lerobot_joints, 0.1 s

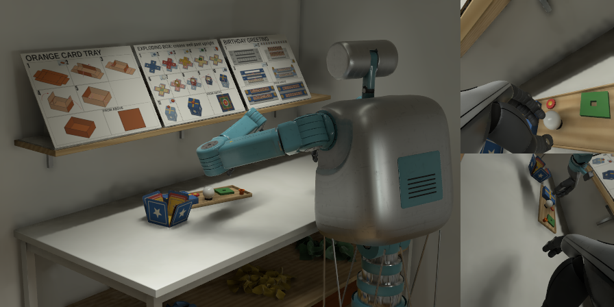R joints 44 37 -22 137 -117 100 172, 416 -165 124, 14 -12 -98, 43 90 -5, 96, tips 15 -27 114, 21 121 115, 4 121 115. L joints 74 44 -62 118 36 -112 92, 527 252 111, 2 2 -100, -79 -62 -3, 25, tips 15 -29 124, 23 -69 125, 6 -69 125. Torso joints 231. Base. Camera -1413 1514 740, 81 -54 -24, -55 -83 1
{"right_j1.pos": 43.6, "right_j2.pos": 37.0, "right_j3.pos": -21.6, "right_j4.pos": 136.6, "right_j5.pos": -117.4, "right_j6.pos": 100.3, "right_j7.pos": 172.2, "right_grip.pos": 100, "right_thumb_x.pos": 14.8, "right_thumb_y.pos": -27.4, "right_thumb_z.pos": 114.3, "right_index_x.pos": 20.8, "right_index_y.pos": 121.1, "right_index_z.pos": 114.6, "right_middle_x.pos": 3.8, "right_middle_y.pos": 121.4, "right_middle_z.pos": 115.5, "left_j1.pos": 73.7, "left_j2.pos": 44.3, "left_j3.pos": -61.9, "left_j4.pos": 118.4, "left_j5.pos": 35.9, "left_j6.pos": -112.3, "left_j7.pos": 91.8, "left_grip.pos": 26, "left_thumb_x.pos": 15.2, "left_thumb_y.pos": -28.7, "left_thumb_z.pos": 123.8, "left_index_x.pos": 23.4, "left_index_y.pos": -69.1, "left_index_z.pos": 125.0, "left_middle_x.pos": 6.2, "left_middle_y.pos": -68.7, "left_middle_z.pos": 124.8, "t1.pos": 231.4, "forward.pos": 0.0, "left.pos": 0.0, "turn_left.pos": 0.0}

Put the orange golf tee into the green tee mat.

{"right_j1.pos": 43.7, "right_j2.pos": 37.0, "right_j3.pos": -21.5, "right_j4.pos": 136.7, "right_j5.pos": -117.3, "right_j6.pos": 100.3, "right_j7.pos": 172.2, "right_grip.pos": 100, "right_thumb_x.pos": 14.2, "right_thumb_y.pos": -28.0, "right_thumb_z.pos": 114.0, "right_index_x.pos": 20.7, "right_index_y.pos": 121.2, "right_index_z.pos": 114.5, "right_middle_x.pos": 3.8, "right_middle_y.pos": 121.6, "right_middle_z.pos": 115.7, "left_j1.pos": 80.7, "left_j2.pos": 37.8, "left_j3.pos": -70.6, "left_j4.pos": 114.0, "left_j5.pos": 38.1, "left_j6.pos": -109.2, "left_j7.pos": 94.2, "left_grip.pos": 3, "left_thumb_x.pos": 16.3, "left_thumb_y.pos": -39.1, "left_thumb_z.pos": 120.6, "left_index_x.pos": 22.9, "left_index_y.pos": -63.3, "left_index_z.pos": 123.6, "left_middle_x.pos": 6.2, "left_middle_y.pos": -62.4, "left_middle_z.pos": 122.7, "t1.pos": 230.8, "forward.pos": 0.0, "left.pos": -0.1, "turn_left.pos": 0.0}
